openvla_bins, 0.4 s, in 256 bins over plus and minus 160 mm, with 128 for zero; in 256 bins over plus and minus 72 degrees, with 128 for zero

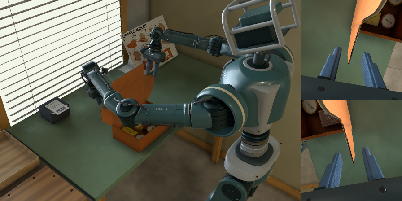R 4 -147 1750, -13 89 45, -78 -37 50, 36. L -219 15 1529, 15 68 72, 78 36 -51, 36. Base. Camera 1165, 0 -80 -60

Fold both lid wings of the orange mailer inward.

126 143 134 128 127 129 82 130 139 140 128 128 128 84 128 128 128
